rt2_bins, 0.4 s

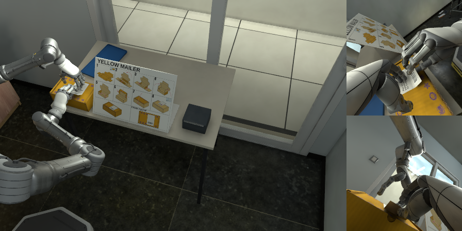R 650 139 894, 87 14 -47, 47 2 88, 18, tips 15 32 135, 25 67 135, 7 67 135, -11 67 131. L 695 180 885, -5 23 -97, -24 94 23, 58, tips 12 -13 134, 25 -87 136, 7 -88 135, -12 -89 131. Base. Camera -37 -855 2090, 53 30 -79, 49 -87 -1

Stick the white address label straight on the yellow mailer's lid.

0 127 128 127 128 128 128 220 128 126 128 128 128 128 128 128 128 128 128 128 128 128 128 128 128 128 87 128 128 128 128 127 128 127 127 128 128 128 128 128 128 128
